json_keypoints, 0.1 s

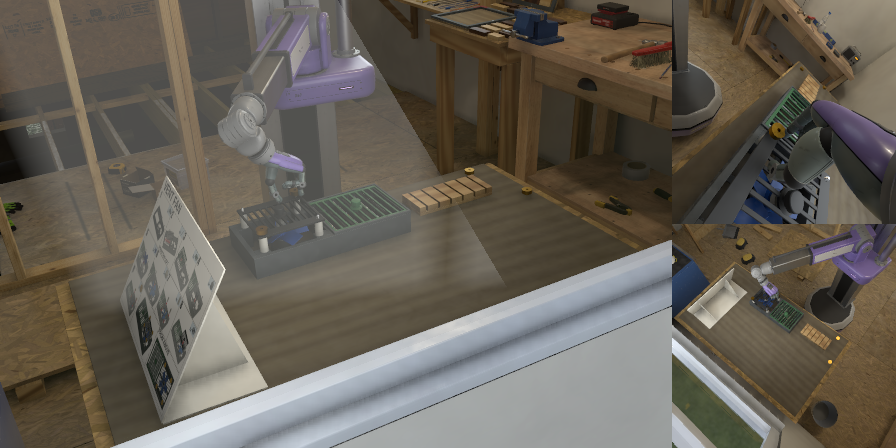R 652 -183 123, 0 0 -100, -26 97 0, 21, tips 15 21 122, 13 79 123, 6 36 87, -9 31 78, -18 32 70. Base. Camera 2174 -437 870, -85 20 -48, 27 96 -7
{"arm": {"points": [652.4, -183.7, 243.3, 657.7, -203.4, 123.2, 647.0, -163.4, 123.3], "thumb": [14.8, 21.1, 121.6], "index": [13.5, 79.2, 122.9], "middle": [6.1, 35.8, 86.7], "ring": [-9.0, 31.0, 78.2], "little": [-18.3, 32.1, 70.0]}, "base": [0.0, 0.0, 0.000]}

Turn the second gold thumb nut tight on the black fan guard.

{"arm": {"points": [651.5, -196.0, 243.2, 656.4, -213.8, 123.2, 646.8, -178.0, 123.2], "thumb": [15.0, 20.7, 121.6], "index": [14.5, 70.2, 122.9], "middle": [6.0, 35.9, 86.9], "ring": [-9.1, 30.9, 77.7], "little": [-17.9, 32.5, 69.6]}}
